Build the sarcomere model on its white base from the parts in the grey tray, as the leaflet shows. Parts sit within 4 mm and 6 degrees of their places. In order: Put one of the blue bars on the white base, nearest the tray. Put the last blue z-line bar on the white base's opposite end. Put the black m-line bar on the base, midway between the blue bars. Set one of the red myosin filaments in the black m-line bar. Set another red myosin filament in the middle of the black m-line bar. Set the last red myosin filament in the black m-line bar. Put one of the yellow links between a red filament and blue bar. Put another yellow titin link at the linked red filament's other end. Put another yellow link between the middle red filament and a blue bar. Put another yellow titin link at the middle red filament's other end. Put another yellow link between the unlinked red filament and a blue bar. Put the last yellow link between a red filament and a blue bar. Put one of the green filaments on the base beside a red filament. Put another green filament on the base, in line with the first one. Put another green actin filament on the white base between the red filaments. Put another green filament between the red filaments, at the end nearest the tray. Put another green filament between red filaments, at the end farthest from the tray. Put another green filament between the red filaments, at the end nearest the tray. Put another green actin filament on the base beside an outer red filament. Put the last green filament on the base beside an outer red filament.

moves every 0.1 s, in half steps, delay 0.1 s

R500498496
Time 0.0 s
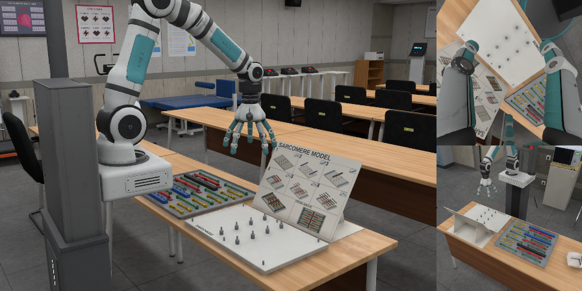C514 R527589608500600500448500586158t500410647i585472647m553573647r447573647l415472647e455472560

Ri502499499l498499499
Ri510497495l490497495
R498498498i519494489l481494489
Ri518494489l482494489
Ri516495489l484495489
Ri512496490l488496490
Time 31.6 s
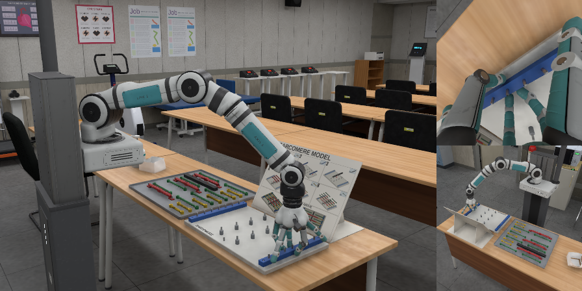C514 R557663561501600499441501581030t500477646i612463630m513519646r487519646l388464629e482535584

R493452511500502500500
R487440527500506500500t500499500
R475446553500512500500i502499498
R463464580500520500500
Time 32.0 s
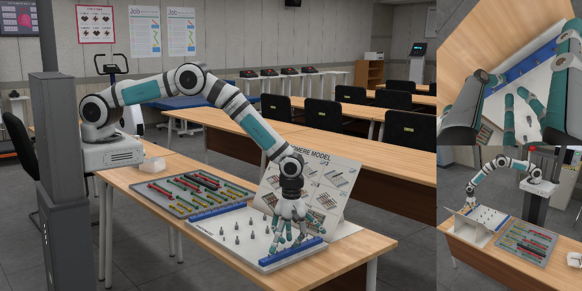C514 R556655563501600499443501582031t500477646i612464630m514519646r487519646l388464629e480527586

R455482601500524500500
R454492607502526500500i500500499
R454496605502526500500
R454498603502524500500
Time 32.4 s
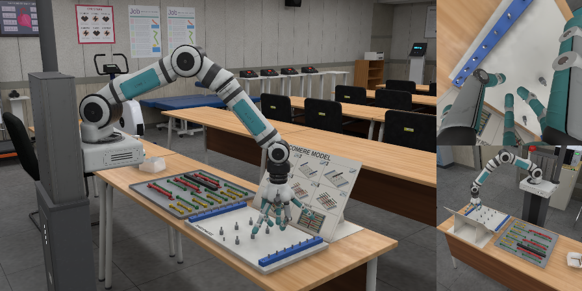C514 R548650583502600499457502590031t500476646i613463629m514519646r487519646l388464629e476514596

R452498605500524500500i503499497
R452498605500526502500i504499496
R454498605502526502500i504499496
R454498605502526500500
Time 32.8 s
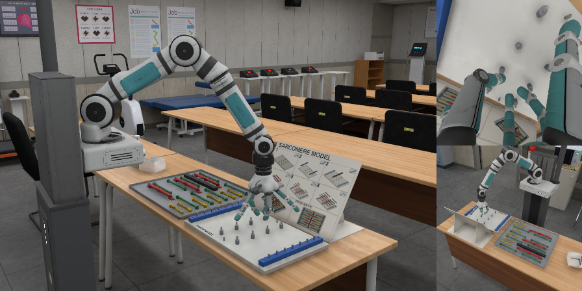C514 R537650605501600499475502597031t500476646i610464631m514519646r487519646l388464629e473507607

R454498605502524500500i504499496
R454498605502524500500i504498496
R454498603502526500500
R454498603502526502500i503499497
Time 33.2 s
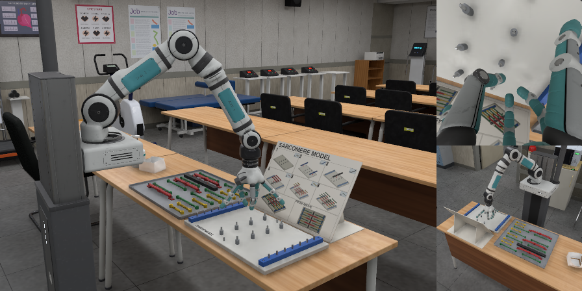C514 R528650627501600499493501600031t500476646i611464631m514519646r487519646l388464629e470503619

R454498603502526502500i501500499
R454498603500526500500
R456498603500526500500
R454498603502524500500
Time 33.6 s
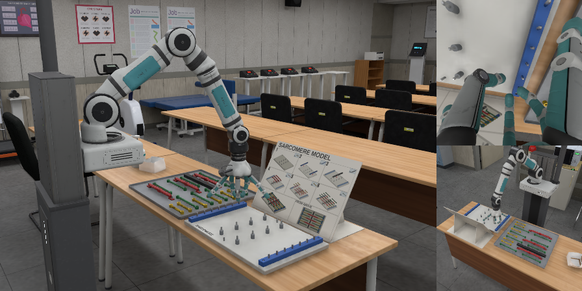C514 R518650649501600499513501599031t500476646i612464630m514519646r487519646l388464629e465501632

R454498603502524502500i502499498
R454498603502526502500
R456498603502526500500
R456498603502526500500i501500499
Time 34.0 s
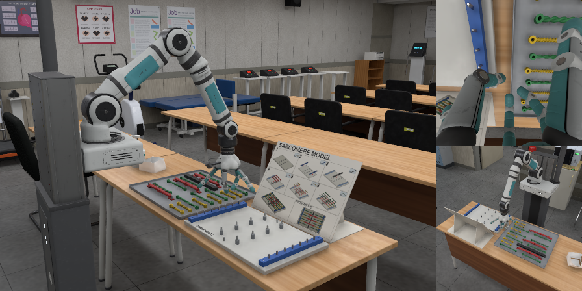C514 R507650672500600499531501595031t500476646i612464630m514519646r487519646l388464629e460501644

R454498603502526500500
R454500603502526500500
R456498603502524502500
R455498601502524502500
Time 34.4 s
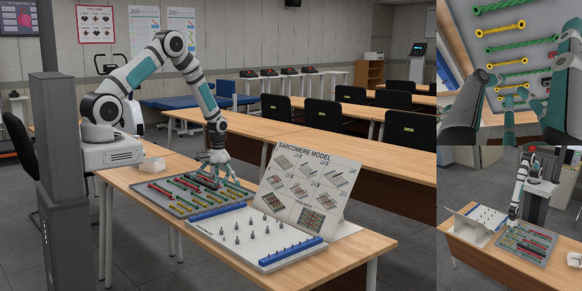C514 R497650694501600499549500587031t500476646i612464630m514519646r487519646l388464629e453504656

R455498601502526500500i502499498
R456498603502526500500
R453498601502526502500
R455498601502524500500i500500499
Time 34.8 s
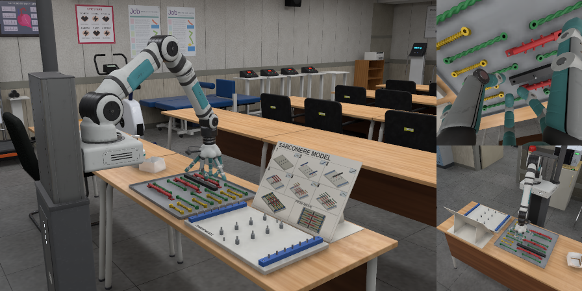C514 R488650717501600499564500576031t500476646i612464630m514519646r487519646l388464629e447508667

R457504597502524500500
R460510588502522500500
R470518567502518502500i503499497
R480526544502512502500i504499496
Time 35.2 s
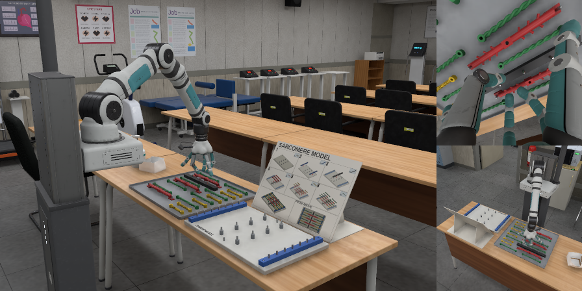C514 R478651737500600500577500564031t500476646i609465632m514519646r487519646l388464629e441516676

R488524521i504499496
R495512507500502500500i504499496
R500500500
hold
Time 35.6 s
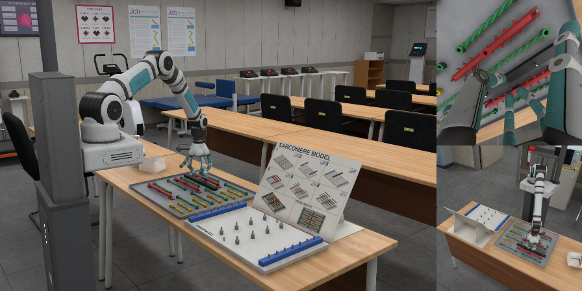C514 R475656744500600500581500559031t500476646i610465632m514519646r487519646l388464629e440522680

hold
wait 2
R501498494
hold
hold
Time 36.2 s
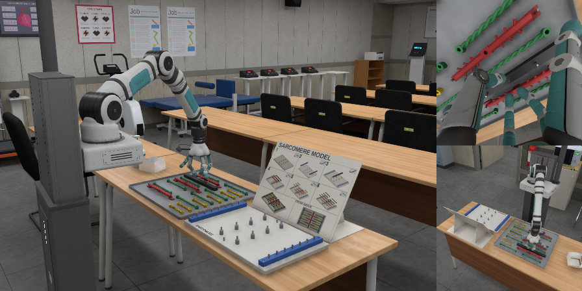C514 R475656744500600500581500559031t500476646i611464631m514519646r487519646l388464629e440522680

hold
R500514498
R502532498502500498500
R502538498
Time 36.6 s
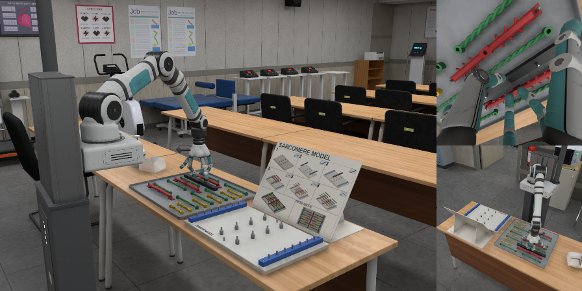C514 R475658744500600500581500559031t500476646i611464631m514519646r487519646l388464629e440522681

R502530500
R502524500
R500520498
R500510498
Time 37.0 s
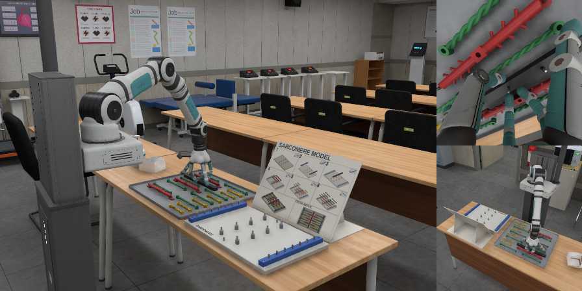C514 R476665744501600500581499559031t500476646i611464631m514519646r486519646l388464629e441528682

Rm500501501
Rr499501501
hold
Rt500501500i502499498m499499500r500499500
Rt500504500m497496500r503496500
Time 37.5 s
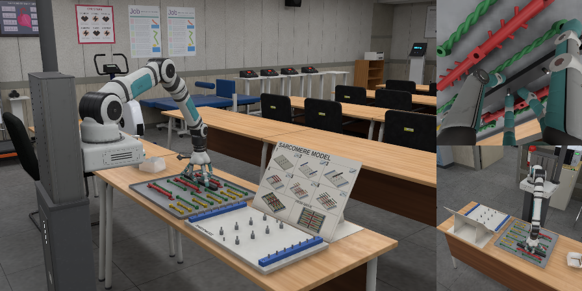C514 R476666744501600500581499559032t500476646i611464631m514520647r486519647l388464629e441529683

Rm497495500
Rt500504500m497495500r503496500
Rt500504501r503496500
Rt500506497m497495497r504495497
